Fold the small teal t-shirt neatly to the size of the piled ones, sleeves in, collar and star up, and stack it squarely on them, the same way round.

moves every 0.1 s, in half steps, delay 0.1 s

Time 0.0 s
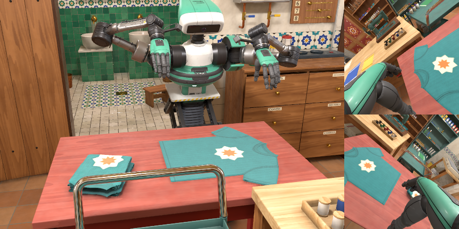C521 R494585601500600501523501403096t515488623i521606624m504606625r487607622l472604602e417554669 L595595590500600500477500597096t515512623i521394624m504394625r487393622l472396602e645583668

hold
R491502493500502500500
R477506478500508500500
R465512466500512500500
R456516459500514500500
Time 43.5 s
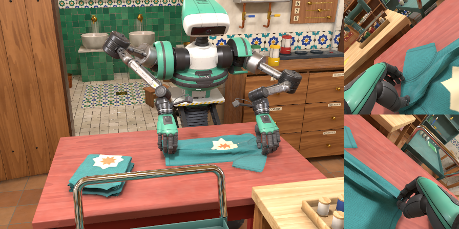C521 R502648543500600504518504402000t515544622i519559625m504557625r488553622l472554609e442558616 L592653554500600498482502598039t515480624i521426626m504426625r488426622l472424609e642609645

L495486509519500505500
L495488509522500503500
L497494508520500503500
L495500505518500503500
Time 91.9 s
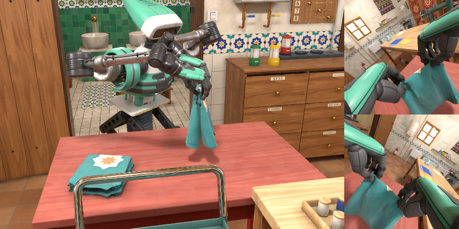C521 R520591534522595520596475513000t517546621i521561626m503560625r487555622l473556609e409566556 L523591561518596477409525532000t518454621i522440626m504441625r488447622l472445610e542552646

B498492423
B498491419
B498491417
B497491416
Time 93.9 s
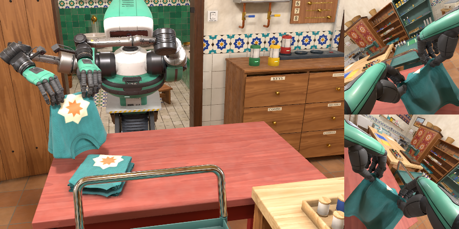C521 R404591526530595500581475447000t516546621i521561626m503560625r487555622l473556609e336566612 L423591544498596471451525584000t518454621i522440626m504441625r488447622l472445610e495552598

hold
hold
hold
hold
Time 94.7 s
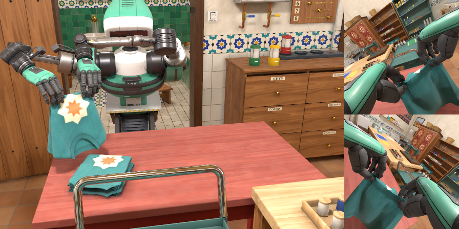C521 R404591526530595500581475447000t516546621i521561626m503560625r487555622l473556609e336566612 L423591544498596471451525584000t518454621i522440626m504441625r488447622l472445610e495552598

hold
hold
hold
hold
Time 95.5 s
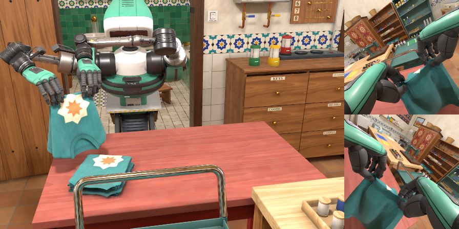C521 R404591526530595500581475447000t516546621i521561626m503560625r487555622l473556609e336566612 L423591544498596471451525584000t518454621i522440626m504441625r488447622l472445610e495552598

hold
hold
R503498496500504500500 L507498493498504500500
R507498491498510498500 L515496484498510498500
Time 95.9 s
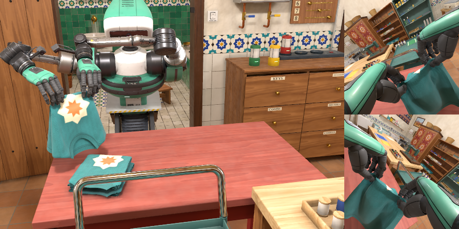C521 R404591526530595500581475447000t516546621i521561626m503560625r487555622l473556609e336566612 L423591544498596470452525584000t518454621i522440626m504441625r488447622l472445610e495552598

R510496487498512498500 L520496477496514497500
R510496485496514497500 L520496475496514497500
R513496484496516497500 L520496473496514497500
R513498484496516497500 L521496471496516497500
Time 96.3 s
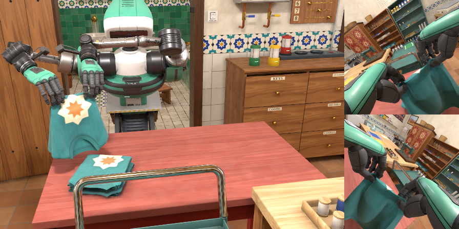C521 R406591522531595495575472439000t516546621i521561626m503560625r487555622l473556609e336565612 L427590538497595468461528588000t518454621i522440626m504441625r488447622l472445610e502553597

R513496482496518497500 L523498469496518497500
R513496480496518497500 L526496466496518497500
R516496478494518497500 L526496464496518499500
R516496476494518497500 L526496462494518499500e540502502
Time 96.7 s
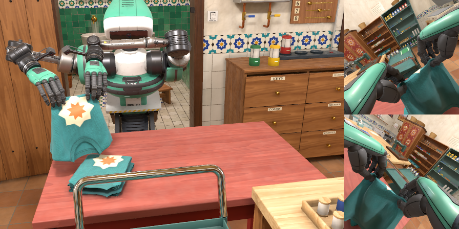C521 R408590518532594490567470432000t516546621i521561626m503560625r487555622l473556609e336564612 L431590532495594467472531591000t518454621i522440626m504441625r488447622l472445610e508554596

R516496476494520497500 L525498459494518497500
R518496476494520497500 L525496459494518497500
R518496474494520497500 L525496457494520497500
R516498472494518497500 L525496455494520499500
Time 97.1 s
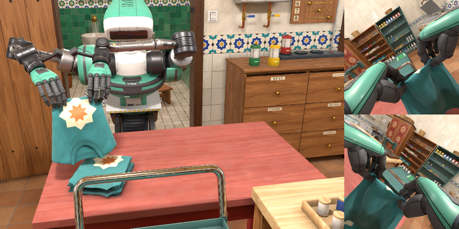C521 R412590512532593481555465424000t516546621i521561626m503560625r487555622l473556609e339560611 L436589522492593464487535593000t518454621i522440626m504441625r488447622l472445610e517556596

R517498470494518497500 L525498453494518499500
R517498470494518497500 L523498453494518499500
R515498468494518499500 L520498452494518499500e518512499
R513498468492518499500 L520498450494516499500
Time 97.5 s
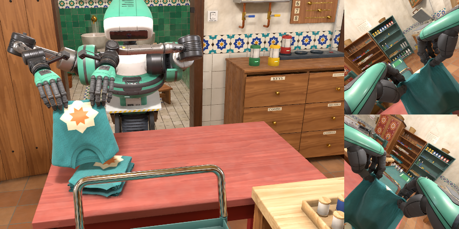C521 R415590505530592473545462419000t516546621i521561626m503560625r487555622l473556609e343554608 L441589512488592462499538592000t518454621i522440626m504441625r488447622l472445610e522559595

R513498466492516499500 L518500452492516499500
R513500466494514499500 L518502452492514499500
R514500464494514499500 L518500452494514499500
R513502466494516499500e545466487 L516500452494514499500
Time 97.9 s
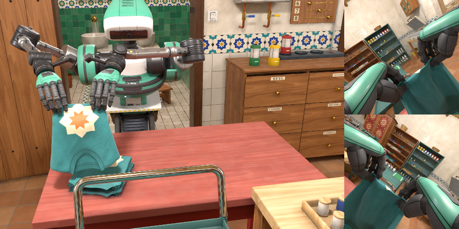C521 R418590499528590467537458417000t516546621i521561626m503560625r487555622l473556609e349549606 L444589503485590459508542590000t518454621i522440626m504442625r488447622l472445610e523562594

R513500466494516499500e543472484 L515500454494514501500e499514496
R513500468494514499500m501490496e541480482 L515502454494512501500
R513500468492512499500e535486481 L515500456492512501500
R513504468494512501500e528500478 L513504457494512499500l500501500
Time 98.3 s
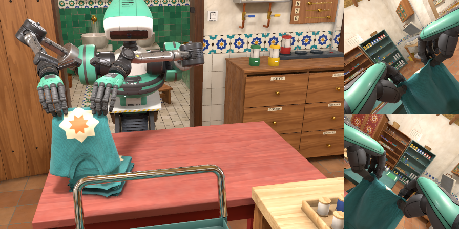C521 R421590490524588460527454416000t516546621i521561626m504561626r487555622l473556609e359543602 L447590492480588457518546587000t518454621i522440626m504442625r488447622l472445610e523566593

R513500468494510499500r500499500e518512474 L511500457494510499500
R511502467494510499500e508524473 L510504459494510501500
R509502469494510499500e504530472 L510502461494508501500
R509502471496508499500e504530474 L509502465496508501500
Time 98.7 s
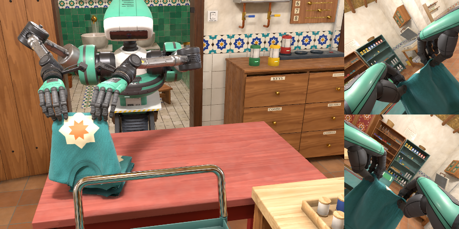C521 R423591483521587455521451416000t516546621i521561626m504561626r487554622l473556609e362547596 L449590483477587456524549584000t518454621i522440626m504442625r488447622l472446610e519570591

R508502473496508499500e505526479 L509502467496506499500
R508500475496506499500e510522477 L509502469494506499500
R508502477496506501500e511518481 L506500473496506499500
R505502479496506501500e508518485 L506502475496506501500
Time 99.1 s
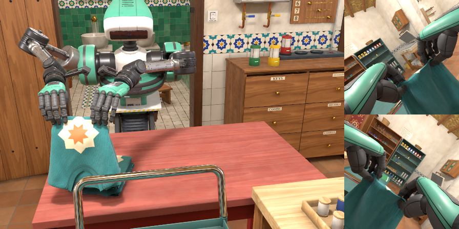C521 R424591478519586452518449416000t516546621i521561626m504561626r487554622l473556609e363551593 L451591477476586454528551581000t518454621i522440626m504442625r488447622l472446610e515573590

R505502481496504499500e506518487 L506502475
R507502483496502499500e506516489 L507502479496502499500
R504500490498502500500e505510491 L502500488498502500500
hold
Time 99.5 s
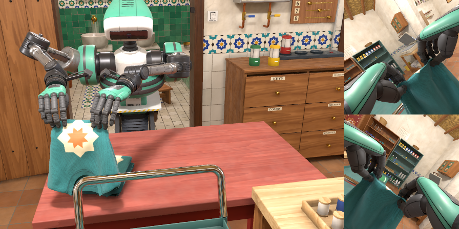C521 R425592474518584450515447417000t516546621i521561626m504561626r487554622l473556609e365554589 L452592472474585453530553580000t518454621i522440626m504442625r488447622l472446610e508576589

hold
L502498502
hold
hold
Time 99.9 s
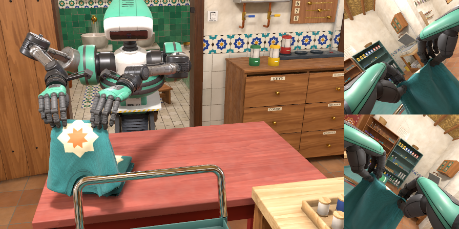C521 R425592474518584449515447417000t516546621i521561626m504561626r487554622l473556609e365555589 L452591472474585453530553579000t518454621i522440626m504442625r488447622l472446610e508576589

R500498500
R500498500
hold
hold
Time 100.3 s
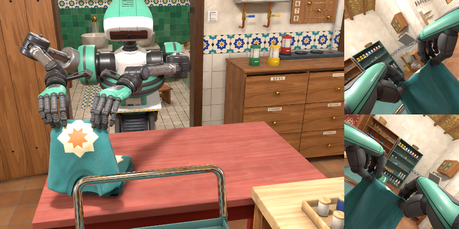C521 R425592474518584450515447417000t516546621i521561626m504561626r487554622l473556609e365555589 L452591472474584453530553579000t518454621i522440626m504442625r488447622l472446610e508576589

hold
hold
hold
hold
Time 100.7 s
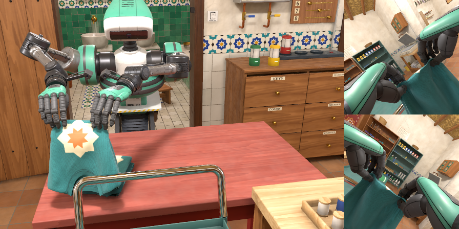C521 R425592474518584450515447417000t516546621i521561626m504561626r487554622l473556609e365555589 L452591472474585453530553579000t518454621i522440626m504442625r488447622l472446610e508576589

hold
hold
hold
hold
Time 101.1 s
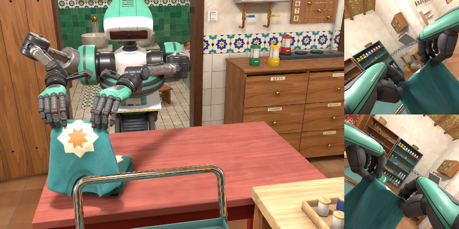C521 R425592474518584450515447417000t516546621i521561626m504561626r487554622l473556609e365555589 L452591472474585453530553579000t518454621i522440626m504442625r488447622l472446610e508576589

hold
hold
hold
hold
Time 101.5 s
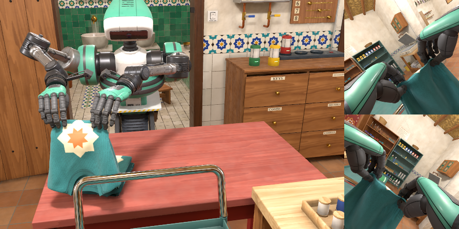C521 R425592474518584450515447417000t516546621i521561626m504561626r487554622l473556609e365555589 L452591472474585453530553579000t518454621i522440626m504442625r488447622l472446610e508576589

hold
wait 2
R500506502 L500506502
R500514502498500500500e490516496 L500514502
R500518502e488520496 L500520502498500500500
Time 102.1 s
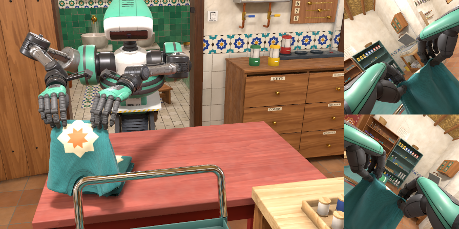C521 R425592474518584449515447417000t516546621i521561626m504561626r487554622l473556609e365555589 L452592472474584453530553579000t518454621i522440626m504442625r488447622l472446610e508576589

R498518502 L497520504
R499518504498500502500 L499518506498500500500
R499516508 L499516506
R498514510498500500500 L499514508
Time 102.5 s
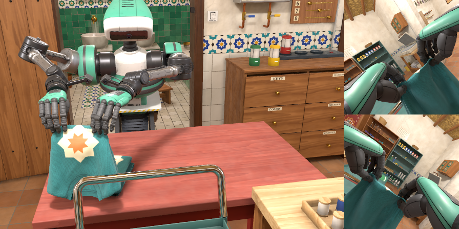C521 R425596474517584448515446417000t516546621i521561626m504561626r487554622l473556609e363558588 L452596472474584452530554579000t518454621i522440626m504442625r488447622l472446610e511578589

R498512510 L498512510498500500500
R498510512 L500508514
R501508518 L501508520
R502506527498500500500 L502506525
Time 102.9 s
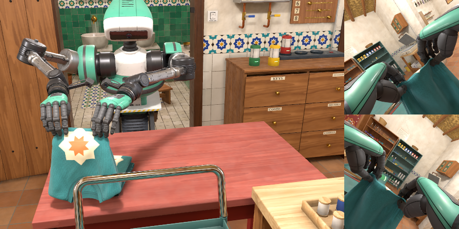C521 R425600477518583448515445418000t516546621i521561626m504561626r487554622l473556609e360560589 L451599475474583451530555578000t518454621i522440626m504442625r488447622l472446610e517578589

R501506531 L501506531498500502500e539492508
R501508533 L501506533e539488510
R503508533 L503508535e539494510
R503508533 L503508533
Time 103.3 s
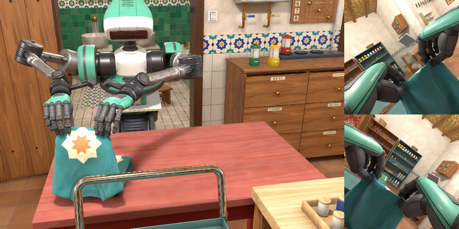C521 R425601482518583447515444418000t516546621i521561626m504561626r487554622l473556609e357561591 L452600480474583450529556578000t518454621i522440626m504442625r488447622l472446610e523577590

R503510531498500502500 L503510531
R504512529 L504512529
R502516529 L502514529
R502516529 L502518529498500500500
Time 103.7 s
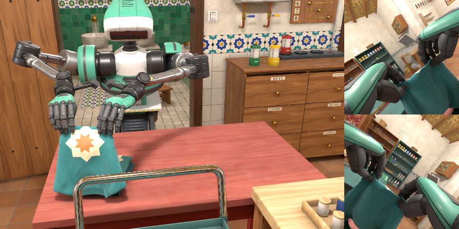C521 R426604489517582446516444419000t516546621i521561626m504561626r487554622l473556609e352563593 L453603487474583450529556578000t518454621i522440626m504442625r488447622l472446610e531578593

R502518527 L502520529
R502522527 L502522527
R502524527 L502522527
R502524527 L502524527
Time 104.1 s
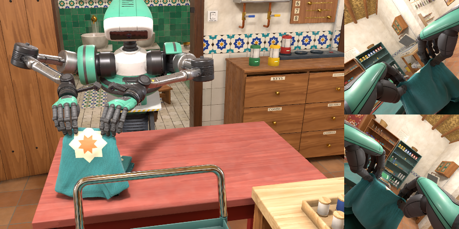C521 R426608495517582446516444419000t516546621i521561626m504561626r487554622l473556609e349566595 L453607493474582450529557577000t518454621i522440626m504442625r488447622l472446610e536582594

R502524527 L502524527
R502524527 L502526527
R502526527 L502526527
R502526525498500500500 L502526527
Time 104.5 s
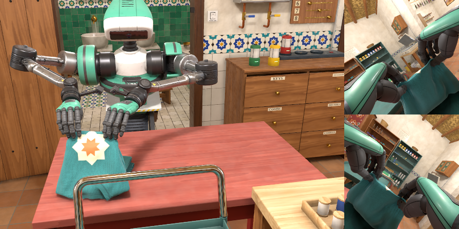C521 R427613500517582446516443419000t516546621i521561626m504561626r487554622l473556609e347568596 L453612498474582450529557577000t518454621i522440626m504442625r488447622l472446610e540586596

R502528525 L502526527
R502526527 L502526527
R502526527e497496504 L502524525498502500500e515514510
R502524527e502488502 L502524527e515514510
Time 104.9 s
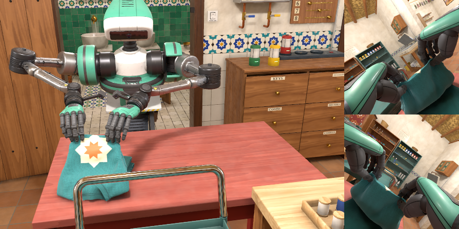C521 R427619506517582445515443419000t516546621i521561626m504561626r487554622l473556609e346570597 L454618503474582449529557577000t518454621i522440626m504442625r488447622l472446610e543590598

R504522527e500494502 L502522527e515514510
R502524527t503520490 L502524527500500500500e513518508
R500522524 L502522525e513516510
R502522527498500502500 L502522527e513518510
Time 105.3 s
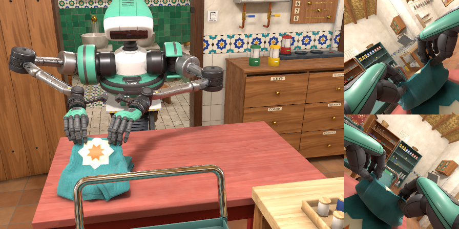C521 R428623510517582445515443420000t516546621i521561626m504561626r487554622l473556609e345570597 L454622508473582449530557576000t518454621i522440626m504442625r488447622l472446610e545592599

R502520527e500500500 L500520526498500500500e513516510
R502520527e502494500 L502522527
R503518523e504494499 L502520525
R503520523 L503518523
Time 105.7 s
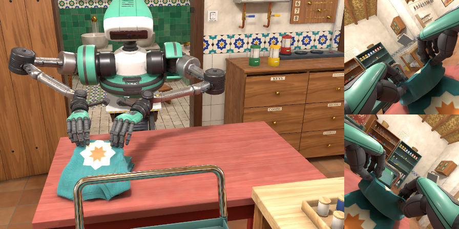C521 R428628516517581444516442420000t516546621i521561626m504561626r487554622l473556609e345570597 L455627514473581448529558576000t518454621i522440626m504442625r488447622l472446610e548597602

R502518525498500500500 L503518523
R502518525 L503518523498500500500
R503518523e505500497 L501518522
R501518520e509494495 L501518522
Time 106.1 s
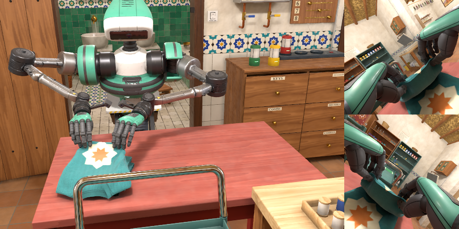C521 R429632521517581443516441421000t516546621i521561626m504561626r487554622l473556609e345572597 L455631519473581447529559575000t518454621i522440626m504442625r488447622l472446610e550600604

R501514518e502494498 L501516520
R501516518e500502498 L501516518
R501514518498500500500e503504496 L501514518
R501514518e501506496 L501514518498500500500
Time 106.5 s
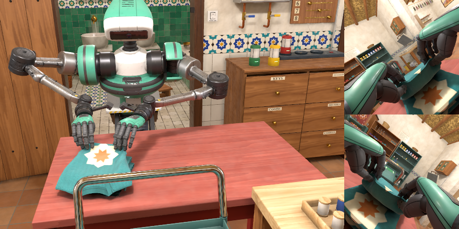C521 R429635524517581443516441421000t516546621i521561626m504561626r487554622l473556609e345571597 L455634522473581447529559575000t518454621i522440626m504442625r488447622l472446610e551602605

R501514516 L501514518
R501512516 L502512514
R502512514e507498493 L502510514
R500510514e513490494 L500510514
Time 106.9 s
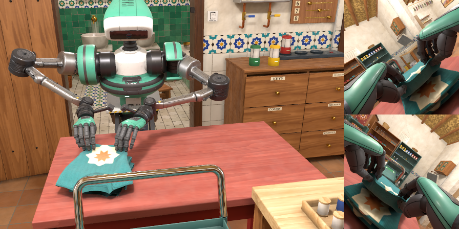C521 R430638528517580443516440421000t516546621i521561626m504561626r487554622l473556609e345572596 L456637526474580447529559575000t518454621i522440626m504442625r488447622l472446610e553604607

R500508512498500502500e509492493 L500508512
R501504508e505496497
R502502502500500500500e505498497
R500500500 L500500502
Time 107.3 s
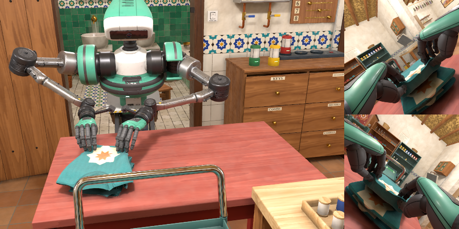C521 R430639530517580442516440422000t516546621i521561626m504561626r487554622l473556609e347571595 L456639528474580447529559575000t518454621i522440626m504442625r488447622l472446610e553605608

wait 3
L500500500
hold
R501500504 L501502504
R501502506 L501502506
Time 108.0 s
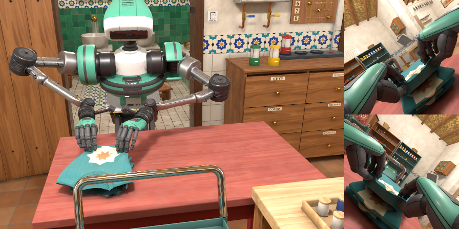C521 R430640530517580442516440422000t516546621i521561626m504561626r487554622l473556609e347571595 L456639528474580447529559575000t518454621i522440626m504442625r488447622l472446610e553605608

R501504508 L501504508
R501504508 L501504508
R501504508 L503504509
R503504509 L503504509
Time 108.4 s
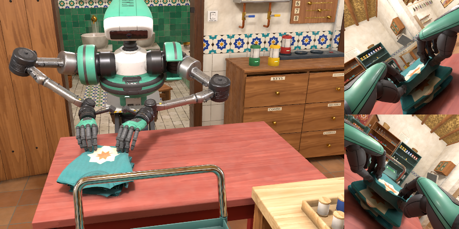C521 R430640532517580442516440422000t516546621i521561626m504561626r487554622l473556609e347571595 L456640529473580447529559575000t518454621i522440626m504442625r488447622l472446610e554606609

R502506510 L503504509
R502506510 L501504508
R503504509 L501504508
R501504506 L501504508
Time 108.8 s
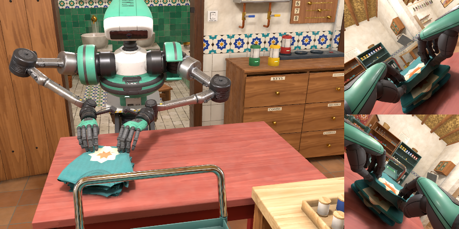C521 R430642534517580442516440422000t516546621i521561626m504561626r487554622l473556609e347572594 L457641531474580447529560575000t518454621i522440626m504442625r488447622l472446610e555607610

R501504506 L501504508
hold
hold
hold
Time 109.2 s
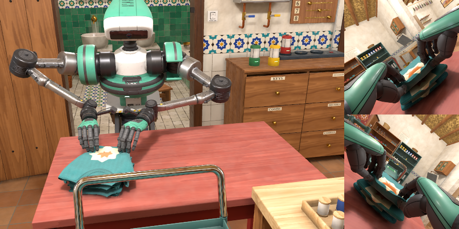C521 R431642535517580442516440422000t516546621i521561626m504561626r487554622l473556609e348572594 L457642532474580447529559575000t518454621i522441626m504442625r488447622l472446610e555608610

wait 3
R500498500504500501500 L500498500504500501500
R500498500510500500500 L500498500510500500500
R500496500516500499500 L500498500514500498500
R500498500519500497500 L500498500518500499500
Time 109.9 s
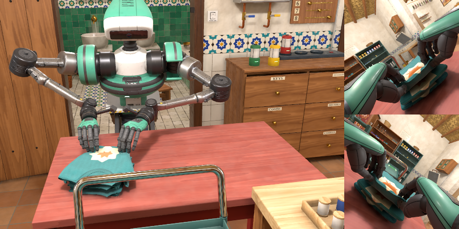C521 R431642535517583448516445418000t516546621i521561626m504561626r487554622l473556609e347571595 L457642532474583451530555578000t518454621i522441626m504442625r488447622l472446610e555605609

R500498498520500499500 L500498498520500499500
R498498498520500499500 L500498498522500499500e494464485
R500496498520500499500 L498498498523500497500
R500496498521500497500 L500498498521500497500t501479489i498519492
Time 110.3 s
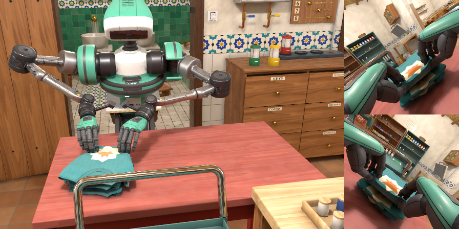C521 R430642534518589458515456412000t516546621i521561626m504561626r487554622l473556609e346568597 L457642532474589463530544585000t518454621i522441626m504442625r488447622l472446610e554601607

R500498498518500499500 L500500498516500499500
R498500498514500500500 L500500500514500500500
R500500500508500499500 L500498500508500499500
hold
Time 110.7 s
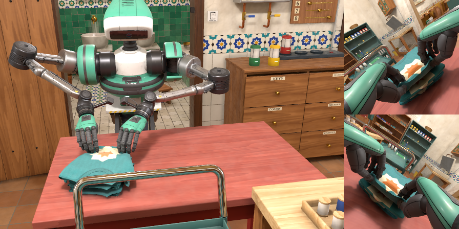C521 R431642534519593470515467407000t516546621i521561626m504561626r487554622l473556609e347565598 L457641532476593473530533589000t518454621i523441626m504442625r488447622l472446610e553596605

Rl500499500
R500498500
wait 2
Rt502517492i499484494m500491496 Lt501480490i497518493
R500500502t502512495i499487496m500492497 L500500502t499488495i497513495m500506498r499499500l500498500
Rt501510496i499488496m500493497l500501500 Lt498503501i498505498m500501500r499495500l500495500
R499500504t501504498i499491497m501495497r500501500l500502500 L501500504t498511503i499500499m500499500r500493500
Rt500495502i500496499m500498499r500504500l500505500 Lt498512503l500494500
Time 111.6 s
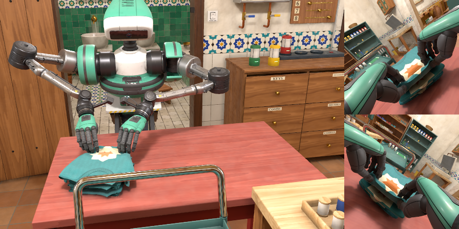C521 R431642535520593470515467407000t515545622i521560626m504560626r487554622l473556609e346565598 L457641532476593473530533589001t516457622i521441626m504441625r487444622l472443610e553596605

Rt500489503i500499500m500499500r500505500l500506500 Lt498510502i500499500
Rt499487502i500502500m500502500r500507500l500506500 Lt499507500i500497500m501497500r500497500l500495500
Rt499489501i500504500m500503500l500505500 Lt500503499m500497500
R502498502t500495500i500503500 L500500502
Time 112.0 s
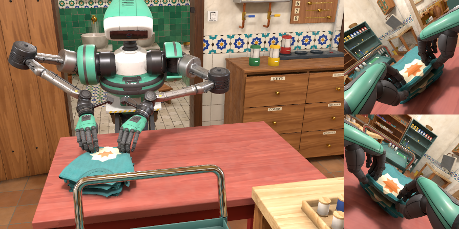C521 R431642535520593470515467407012t515533624i521560626m504561626r487561622l473562609e346565598 L457642533476593473530533589015t515469625i521439625m504439625r488439622l472437610e553596605

Rt500499500i500501500 Lt500499500
Rt500498500i500503500m500503500r500503500l500503500 Lt500503500i500496500m500496500r500496500l500496500
R499500504m500503500r500504500l500504500 L499498504
R499498508i500503500m500503500 L499498508t500504500i500496500m500496500r500496500l500496500
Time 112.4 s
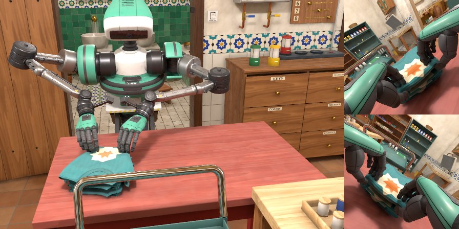C521 R431642535520593470515467407018t515530624i521563626m504563625r487563622l473565609e346565598 L457642533476593473530533589017t515469624i521437625m504437625r488437622l472435610e553596605

R500498510t500495500i500505500m500505500r500505500l500505500 L501498508t500504500i500496500m500496500r500495500l500496500
R501498508t500497500i500503500m500503500r500503500l500503500 L501498508t500504500i500496500m500496500l500496500
R501498508t500493500i500506500m500506500r500506500l500506500 L501498508t500506500i500494500m500494500r500494500l500494500
R501496508t500498500i500502500m500502500r500502500l500502500 L501496508t500504500i500496500m500497500r500497500l500497500
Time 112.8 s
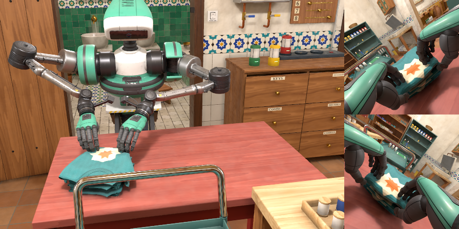C521 R431642537520593470515467407028t515525624i521568626m504568626r487569622l473571609e346565599 L457641535476593473530533589029t515475624i521431625m504431625r488430622l472428610e554596606

R501488508502500500500t500495500i500505500m500505500r500505500l500505500 L501488508502500500500t500504500i500496500m500496500r500496500l500496500
R501482506504500501500t500498500i500502500m500502500r500502500l500502500 L501480506504500501500t500504500i500497500m500497500r500497500l500497500
R501478506504500499500t500496500i500504500m500504500r500504500l500504500 L501478506506500499500m500497500r500497500
R499478506504500499500m500502500 L501478504t501504500i500497500m500497500r500497500l500497499
